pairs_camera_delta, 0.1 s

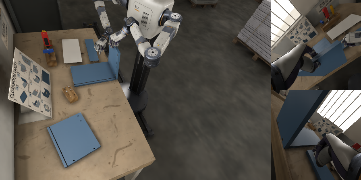R -319 -326 1477, -32 87 37, -25 30 -92, 0, tips 21 44 80, 18 48 125, 6 44 75, -10 41 66, -23 39 60. L -159 -334 1257, -19 62 76, 93 -12 34, 10, tips 17 -34 124, 23 -59 126, 8 -58 125, -10 -43 56, -22 -42 51. Base. Camera 1888, 16 -63 -76

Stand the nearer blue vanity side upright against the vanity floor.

R: position x=+0 y=+0 z=+0 thumb thumb_x=+1 thumb_y=+0 thumb_z=+0 index index_x=+0 index_y=+1 index_z=+0 middle middle_x=+0 middle_y=-1 middle_z=+0 ring ring_x=+0 ring_y=+0 ring_z=+1 little little_x=+0 little_y=+0 little_z=+0 | L: position x=-2 y=+0 z=+0 grip=-10 thumb thumb_x=+3 thumb_y=-35 thumb_z=-18 index index_x=-3 index_y=+18 index_z=-9 middle middle_x=-3 middle_y=+18 middle_z=-10 ring ring_x=+0 ring_y=+0 ring_z=-1 little little_x=+1 little_y=+1 little_z=+1 | base forward=+0 left=+0 turn_left=+0.0
